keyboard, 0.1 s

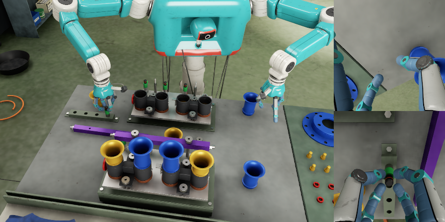R -252 841 908, 0 100 -1, -80 0 -60, 22, tips 0 -17 123, 18 0 123, 0 18 123, -17 0 123. L 416 805 880, 0 100 1, -100 0 -3, 34, tips 0 24 123, 96 0 109, 0 -23 123, -96 0 109. Base. Camera 916, 0 69 72, 100 0 0

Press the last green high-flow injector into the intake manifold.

R> f1 x8 thumb 0 3 0 index -2 0 0 middle 0 -2 0 ring 2 0 0
